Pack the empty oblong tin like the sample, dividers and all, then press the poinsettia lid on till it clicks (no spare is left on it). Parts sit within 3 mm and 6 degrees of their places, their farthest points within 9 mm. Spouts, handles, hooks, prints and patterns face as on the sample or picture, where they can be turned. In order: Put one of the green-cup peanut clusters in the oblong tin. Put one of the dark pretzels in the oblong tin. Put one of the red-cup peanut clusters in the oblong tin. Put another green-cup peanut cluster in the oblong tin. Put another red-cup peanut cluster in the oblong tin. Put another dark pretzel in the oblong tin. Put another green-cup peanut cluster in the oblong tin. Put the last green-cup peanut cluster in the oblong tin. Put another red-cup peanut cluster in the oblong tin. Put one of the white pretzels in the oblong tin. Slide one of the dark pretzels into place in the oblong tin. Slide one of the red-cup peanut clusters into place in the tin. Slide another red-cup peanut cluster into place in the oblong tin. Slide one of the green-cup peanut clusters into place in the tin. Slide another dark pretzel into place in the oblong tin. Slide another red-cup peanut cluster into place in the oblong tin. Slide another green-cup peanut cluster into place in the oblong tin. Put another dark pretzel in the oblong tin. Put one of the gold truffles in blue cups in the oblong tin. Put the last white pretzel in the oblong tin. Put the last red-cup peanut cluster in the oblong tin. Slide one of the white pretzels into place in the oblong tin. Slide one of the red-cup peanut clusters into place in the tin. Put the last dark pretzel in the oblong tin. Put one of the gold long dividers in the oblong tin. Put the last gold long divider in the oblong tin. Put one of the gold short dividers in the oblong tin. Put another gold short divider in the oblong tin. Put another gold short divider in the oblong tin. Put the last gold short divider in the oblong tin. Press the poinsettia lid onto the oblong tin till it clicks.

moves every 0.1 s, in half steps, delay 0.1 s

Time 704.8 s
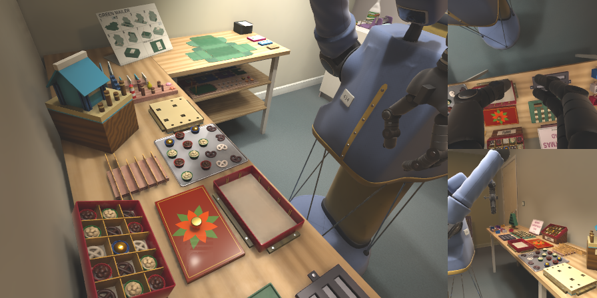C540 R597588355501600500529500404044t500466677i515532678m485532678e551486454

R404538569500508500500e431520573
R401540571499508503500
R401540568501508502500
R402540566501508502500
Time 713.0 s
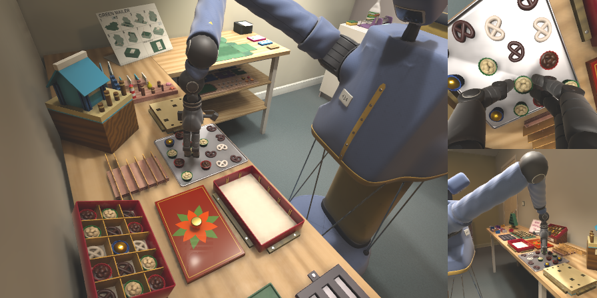C540 R481659433500600500496500400032t500472676i515527678m485526678e500530532

R527456468500474500500
R552480440502450499500
R572494416503430501500i500495499e502476418
R584502401501418502500t500506498e505474401
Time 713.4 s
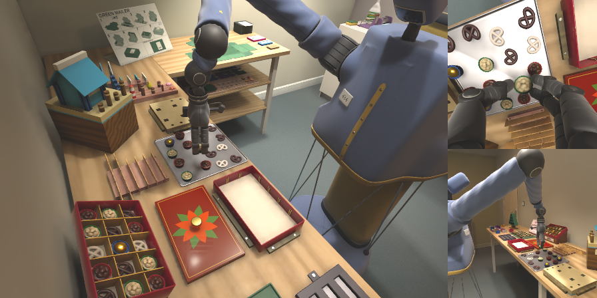C540 R486649427500600500516500401031t500472677i515526678m485526678e503524527

R589500398500414500500m500495499e509476399
R590502399499412498500e511482398
R588502400499412498500e514484396
R587502399500412500500e519484393
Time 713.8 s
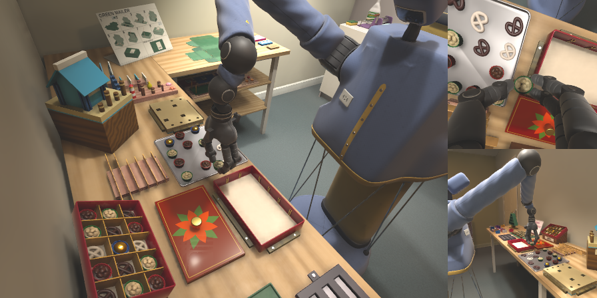C540 R505650404500600500575500434031t500473676i515526678m485526678e505517505

R589502398500412500500e525486391
R589502398500412500500e530486391
R587502399499412498500e536486394
R587500399499412498500e543486394
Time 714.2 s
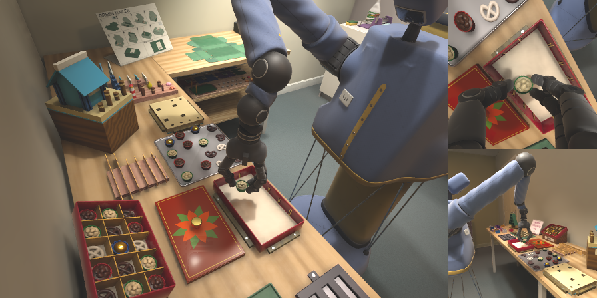C540 R521651385500600501599500484031t500473676i515526678m485526678e511513481

R587502399497414499500e549490395
R585502403498418501500e551490398
R577502412500424500500e550494408
R555500438499444498500e538498437
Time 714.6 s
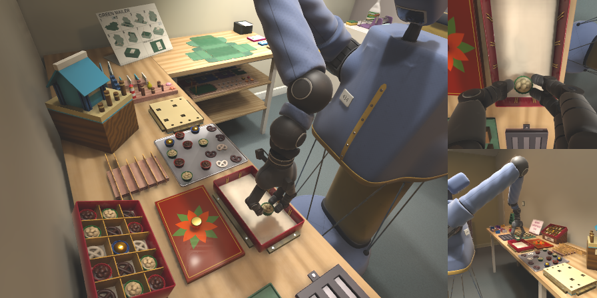C540 R540652362500600501586500551031t500473676i515526678m485526678e522510458

R532500465497468499500
R513498487497488499500
hold
hold
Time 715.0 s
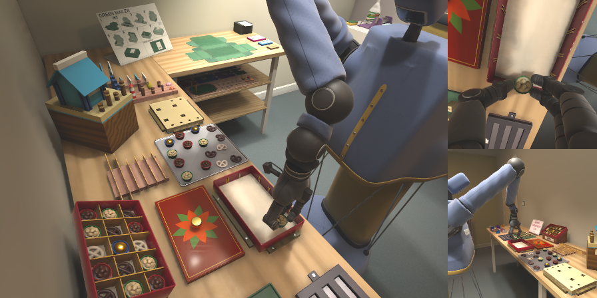C540 R546652355500600500574500568031t500473676i515526678m485526678e528509449

hold
hold
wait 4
R501500502
hold
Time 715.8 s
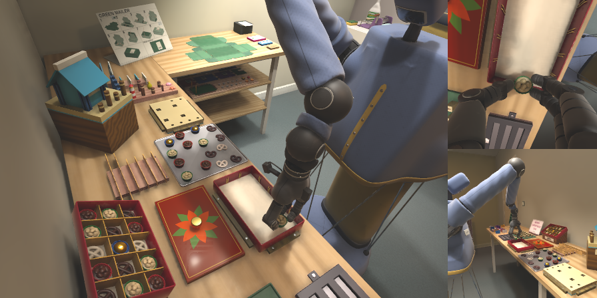C540 R546652355500600500574500567031t500473676i515526678m485526678e528509449

hold
hold
R500500500
R497506499500498500500
R497518499
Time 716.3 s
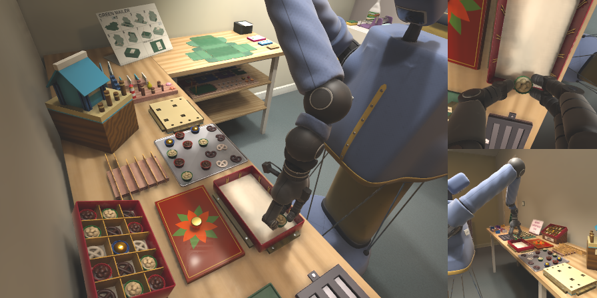C540 R546652355500600500574500567031t500473676i515526678m485526678e528509449

R499532498
R501540497
R502542499
R503532501
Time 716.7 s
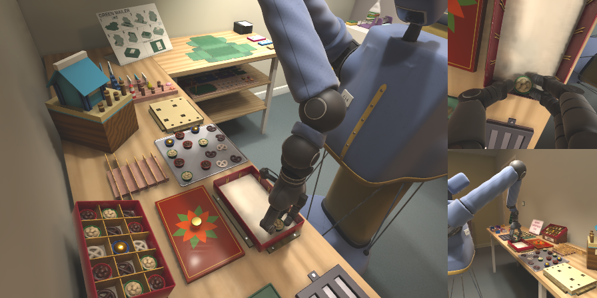C540 R545659355500600500573500568031t500473676i515526678m485526678e526513447

R500516500
R502504499
R503500501
hold
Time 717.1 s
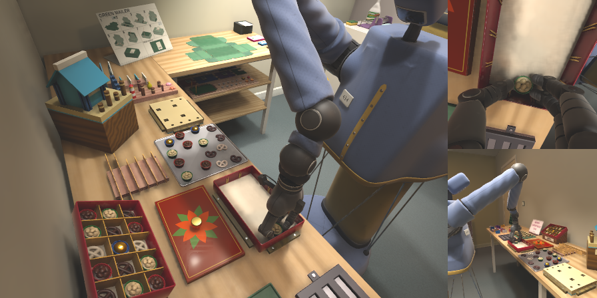C540 R545663355500600500573500568031t500473676i515526678m485526678e524516445

hold
Rt500504499i500496499m500496499
Rt500501500i500499500m500499500
Rt500499500i500501500m500501500
Rt500498500i500502500m500502500
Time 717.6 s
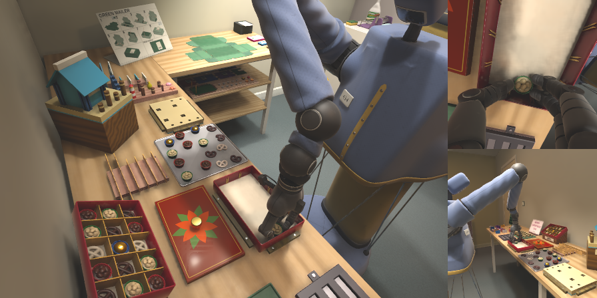C540 R545663355500600500573500568031t500472677i515526678m485526678e524516445

Ri500502500m500502500
hold
Ri500501500
R502496499m500501500
R502492499
R503472501e507484507
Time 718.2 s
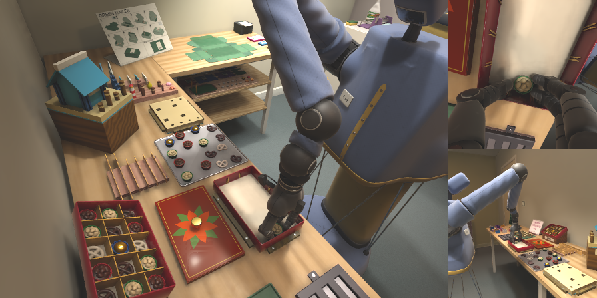C540 R545663355500600500573500568036t500470677i515529678m485528678e524516445

R503450501t500499500e514470517
R500434504500502500500e513464525
R494438513500504500500e507468533
R477458538500514500500e488480551
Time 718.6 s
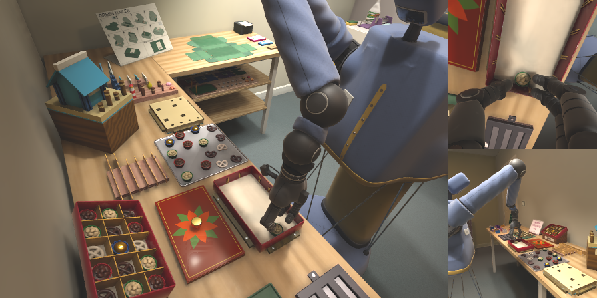C540 R545653356500600500574500567037t500469677i515529678m485529678e527511449

R459484569502522499500e469494570
R442498594502530499500e456500590
R436502608500534500500e453502601
R434502612500536500500e456504609
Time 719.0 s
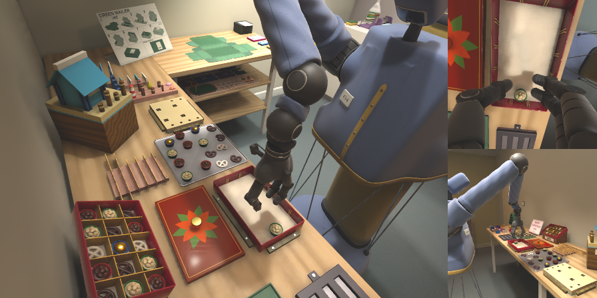C540 R535650371501600500584500554037t500469677i515529678m485529678e522507463

R435502613502536499500e462506610
R434502612503538501500e466508610
R433500610501538502500e473508610
R433502610501536502500e478510609
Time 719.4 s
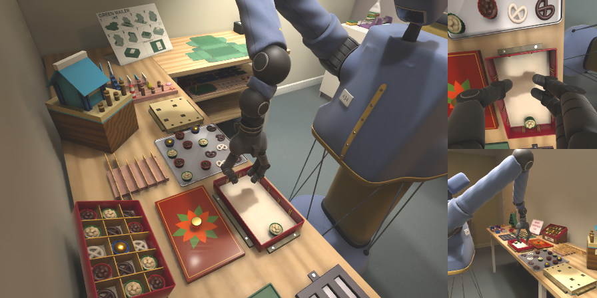C540 R522651395501600499596500529037t500469677i515529678m485529678e514508487

R434502612503536501500e483512611
R432502613503536501500e488514610
R434500612503536501500e494514609
R437500605501534502500e498514604
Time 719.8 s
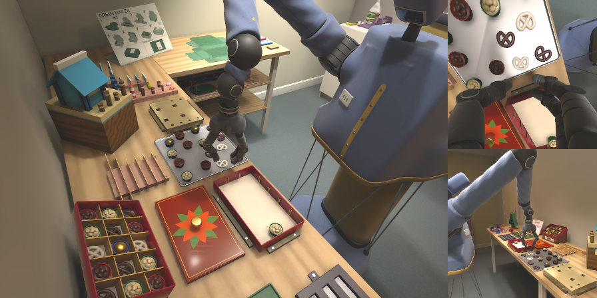C540 R509652416501600499600499507037t500469677i515529678m485529678e510510511

R443500596501532502500e500516593
R459500569503524501500e494522568
R477498538503512501500e491524541
R491500513503504501500
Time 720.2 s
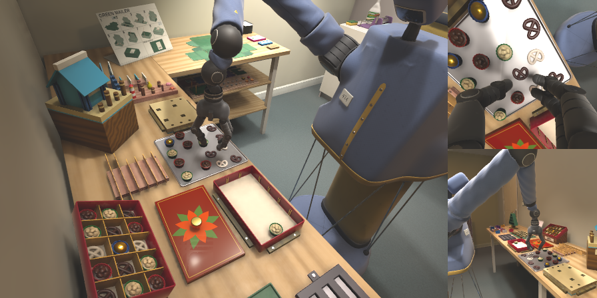C540 R497652435501600499599499485037t500469677i515529678m485529678e510513532

hold
R503496498
hold
hold
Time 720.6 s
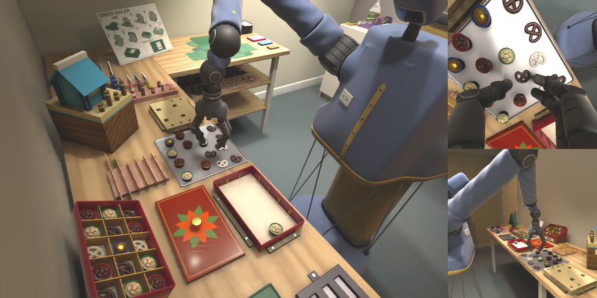C540 R496652437501600500599499483037t500469677i515529678m485529678e510515533

hold
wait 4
R502496496
hold
hold
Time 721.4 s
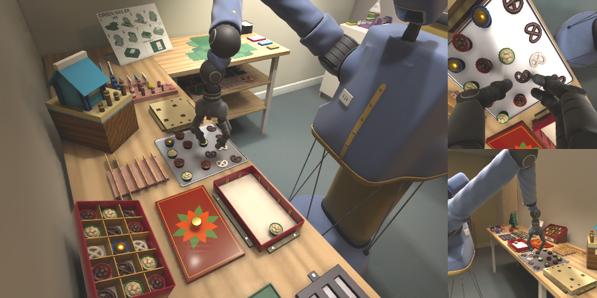C540 R496652437501600500599499483037t500469677i515529678m485529678e510515533

hold
R503500498500502500500t500502499i500498499m500498499
R503504498t500507498i500494498m500494498
R503516498498502501500t500502500i500498500m500498500
R504528500t500506499i500495499m500495499
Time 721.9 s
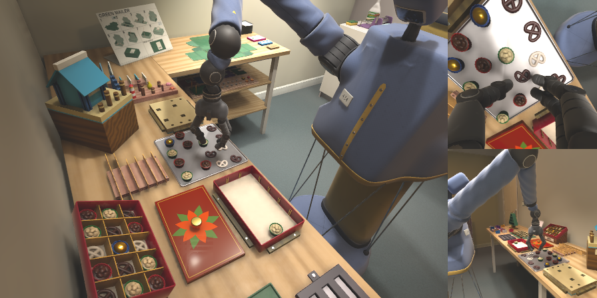C540 R496653437501600500598499482033t500472676i515527677m485527677e509515533

R504540500t500499501i500501501m500501501e472546504
R503542498t500503500i500498500m500498500e462562508
R502532499t500498501i500502501m500502501e471550507
R502516499500500500500
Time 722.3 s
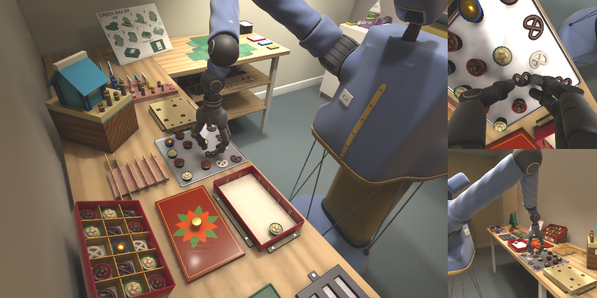C540 R497659437500600499598499482028t500474676i515525677m485524677e504523533

hold
hold
hold
R502498499
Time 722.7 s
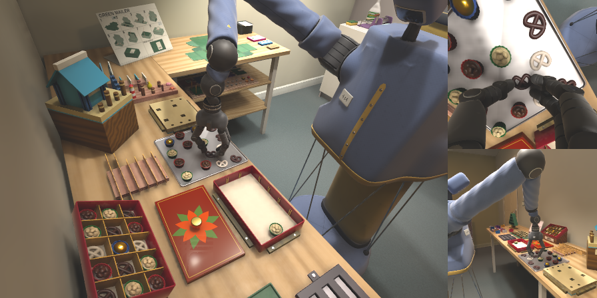C540 R497663437501600499598499482030t500473676i515526678m485526678e503526533

hold
hold
R502500499
hold
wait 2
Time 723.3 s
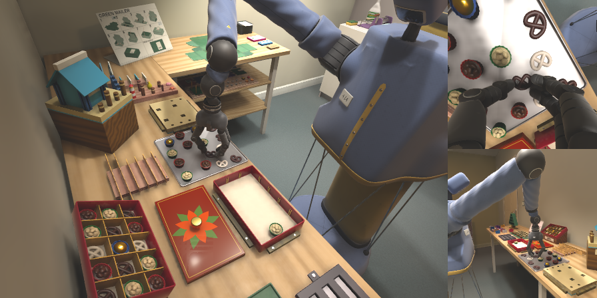C540 R497663437501600499598499482030t500473676i515526678m485526678e503526533

Rt500505500i500495500m500495500
hold
Rt500505500i500495500m500495500
Rt500505500i500494500m500495500
Rt500505500i500495500m500495500
Rt500499500i500494500m500495500
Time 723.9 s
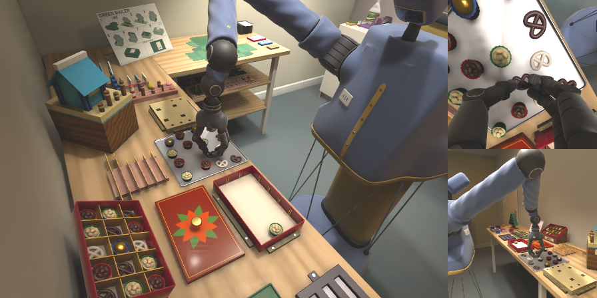C540 R496663437501600499598499482019t500479677i515521678m485520678e503526533

Rt500499500i500493500m500495500
Rt500503499i500497499m500498499
Rt500508498i500496498m500498499
hold
hold
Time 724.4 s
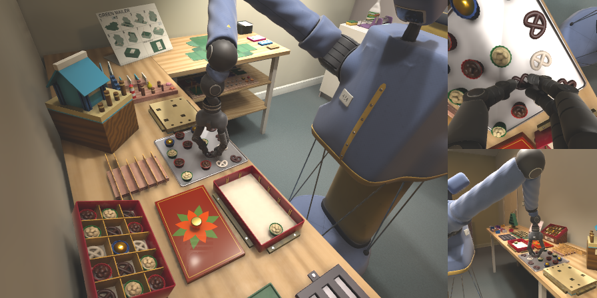C540 R496663437501600500598499482018t500478677i515519679m485517678e503526533

R504498500
R504492500
R503482498
R502462499
R502438499
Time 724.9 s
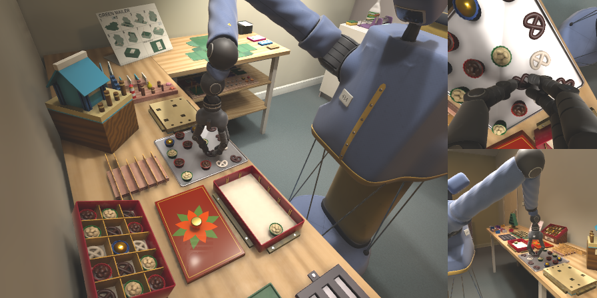C540 R497661437500600499598499482018t500479677i515520679m485518679e503525534

R507434488500492500500e521466503
R515450469500478500500e515468476
R529474438502458499500e503476441
R542492406502436499500e497482407
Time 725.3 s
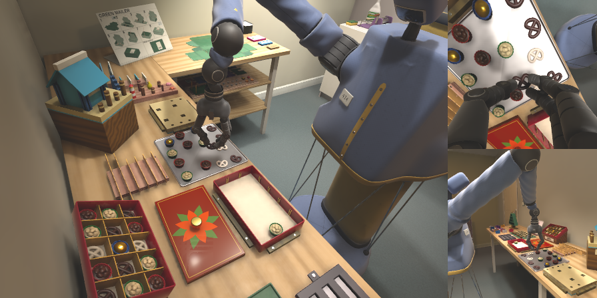C540 R498650433501600499600499492018t500479677i515520679m485518679e507518533

R552502385501422502500e497484385
R558504379501416502500e502486377
R558502379500414500500e508486379
R556502381499414498500e513488380
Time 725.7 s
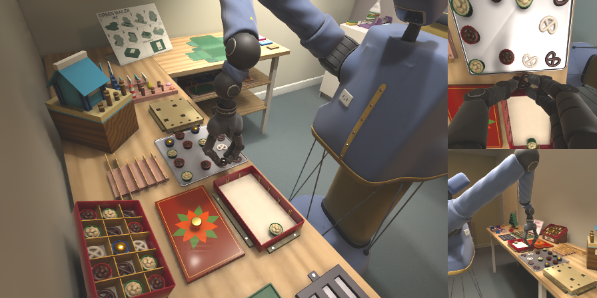C540 R508650410500600501589499546018t500479677i515520679m485518679e508514510

R555502379497414499500e520490380
R558504379498414501500e526492381
R558504379498412501500e533494381
R558502379498414501500e540494381
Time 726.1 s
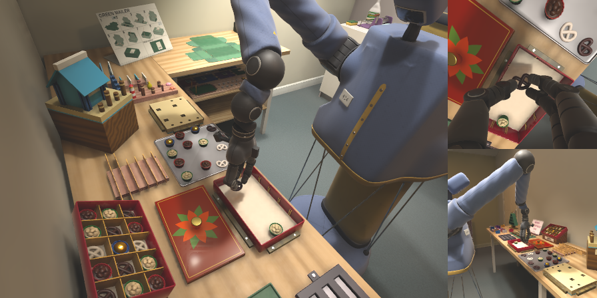C540 R519651385500600501544499590018t500479677i515520679m485518679e513511483

R555502382497416499500e545494385
R553502387497420499500
R544502410497434499500
R529500441498458501500
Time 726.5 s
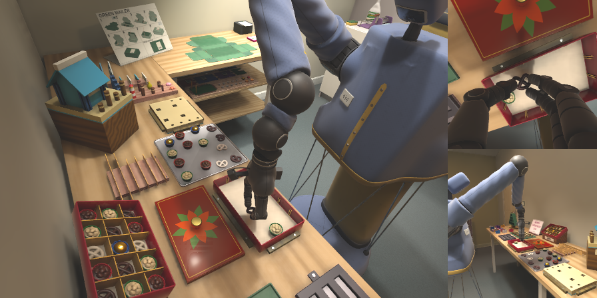C540 R529652363501600501493499600018t500479677i515520679m485518679e523509458

R512498471498480501500
R506498491499492498500
hold
hold
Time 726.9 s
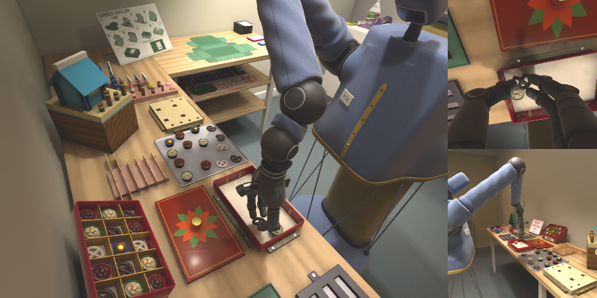C540 R533652355501600500472500596018t500479677i515520679m485518679e527509451

hold
hold
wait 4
R501498502
hold
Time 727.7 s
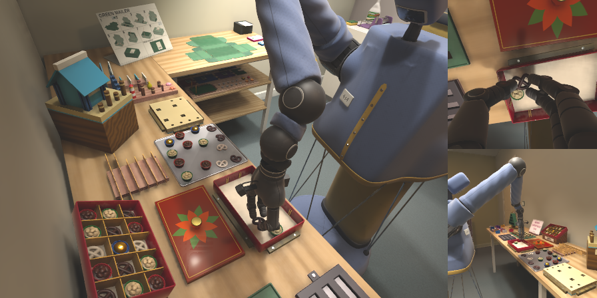C540 R533652355501600500472500596018t500479677i515520679m485518679e526509451

hold
hold
R503500501498504501500
R504504502500508500500
R505516504500508500500
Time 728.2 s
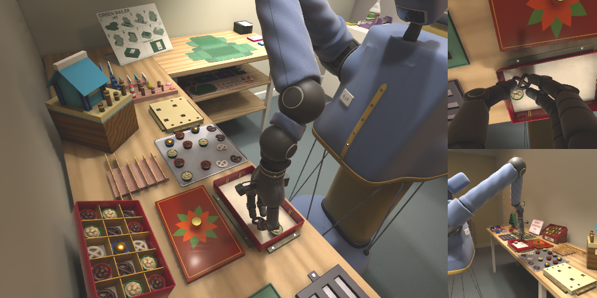C540 R532652355501600500473501596018t500479677i515520679m485518679e526509452

R506528501500506500500
R504538500
R503538501
R503530501
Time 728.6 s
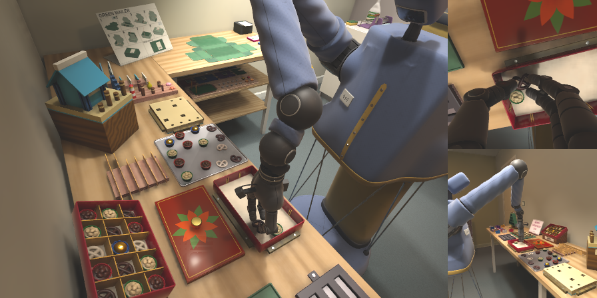C540 R533658356501600500478501597018t500479677i515520679m485518679e524513450

R502516499
hold
R503500501
hold
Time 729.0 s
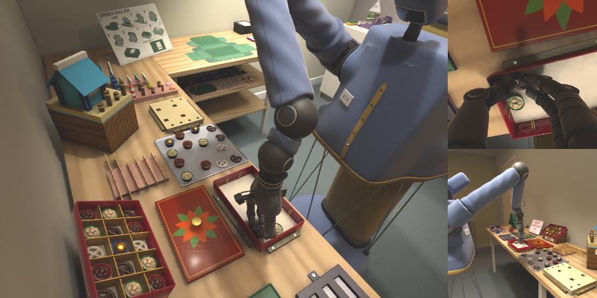C540 R533662356501600500478501597018t500479677i515520679m485518679e522515449

hold
Ri500495498m500496498
Rt500504498i500497498m500499498
Rt500500499i500501499m500503499
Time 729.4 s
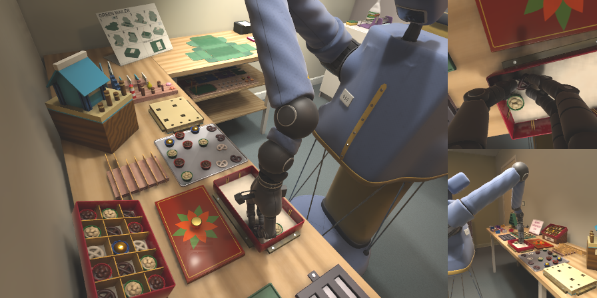C540 R533663356501600500478501597018t500479677i515520679m485518678e522516449

Rt500497499i500503499m500505500
Rt500496500i500503500m500505501
hold
hold
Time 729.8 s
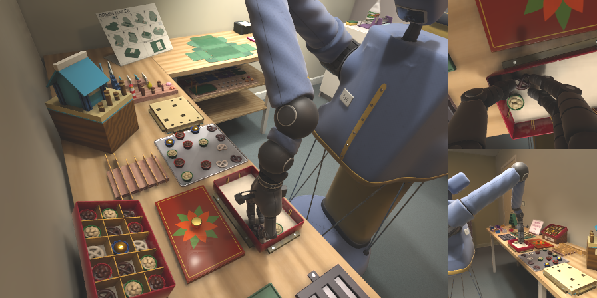C540 R533663356501600500478501597023t500477676i515522678m485522678e522516449

hold
R502492499
R502476499e511486502
R503456501
R502440503
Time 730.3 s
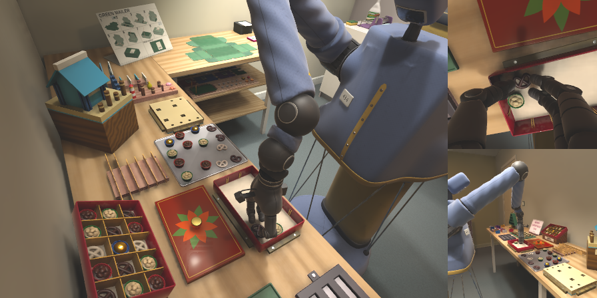C540 R533660356501600500478500597025t500475677i515523678m485523678e523514449

R498438508
R481456529
R465480553
R448496581e476488570
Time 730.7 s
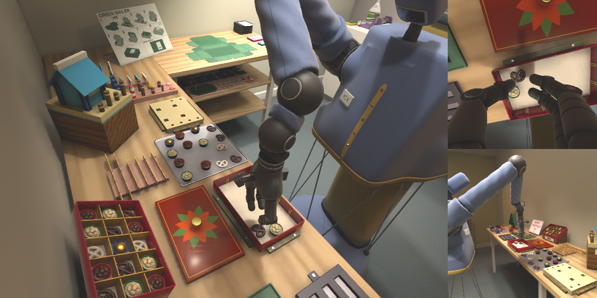C540 R532650358501600500478501597025t500475677i515523678m485523678e525507456

R439502597
R432502605501498502500
R432504605
R434502604e479496590
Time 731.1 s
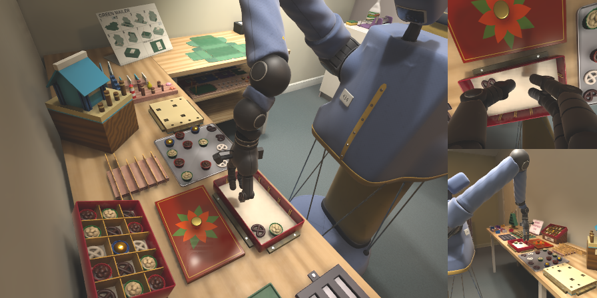C540 R519650377501600499477501597025t500475677i515523678m485523678e520505473

R434504604e484496589
R433502603e487498587
R433502603503498501500e484506589
R436500596e463532602
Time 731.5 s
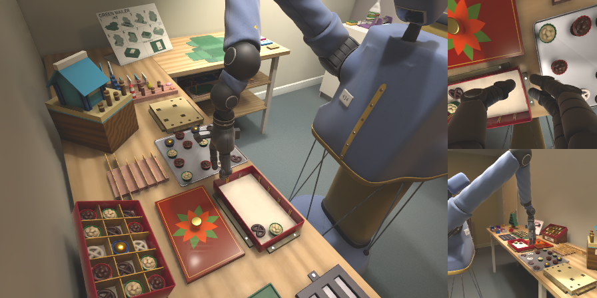C540 R505651400501600499477501597025t500475677i515523678m485523678e516504493

R442502587e448560607
R460502564e461550580
R479500535e484522539
R497496509e497504509
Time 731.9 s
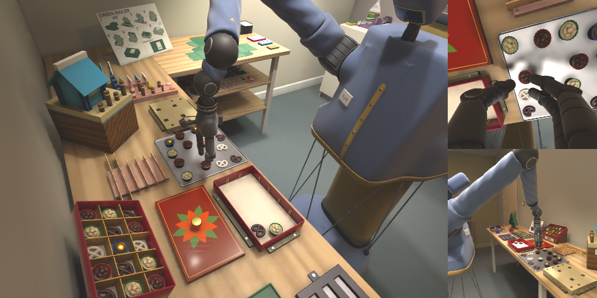C540 R493652418501600499476501597026t500475677i515523678m485523678e509512514

Re499502498
hold
R502498499500500500500
hold
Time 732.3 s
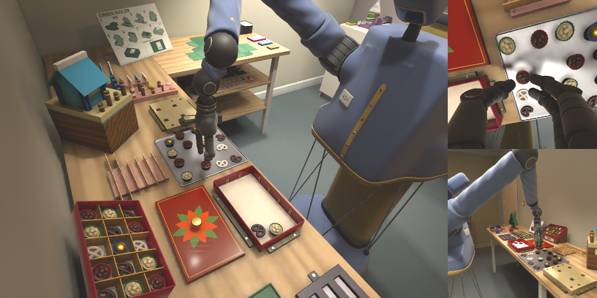C540 R493652419501600500476500597026t500475677i515523678m485523678e509512515

hold
hold
hold
hold
R502496496
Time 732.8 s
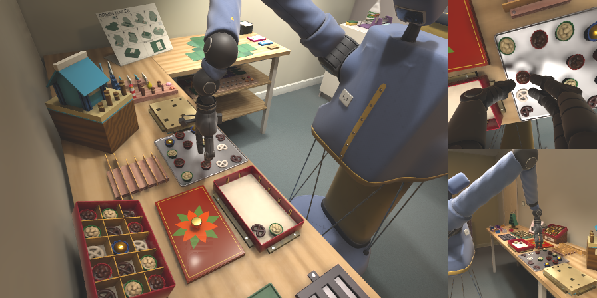C540 R492652419501600500476500597026t500475677i515523678m485523678e509512515

hold
hold
hold
R502500499t500493500i500507500m500507500
R502504499
